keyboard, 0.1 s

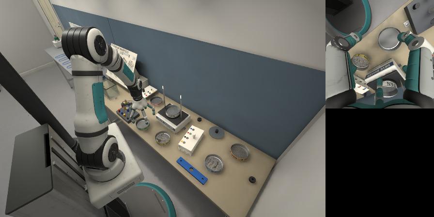R -201 735 712, 0 100 -1, 72 0 70, 134, tips 0 -75 147, 71 -23 146, 44 60 147, -44 61 147, -72 -24 147. Base. Camera 1696, -6 69 72, 100 9 0

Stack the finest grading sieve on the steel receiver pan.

> a4 f15 w8
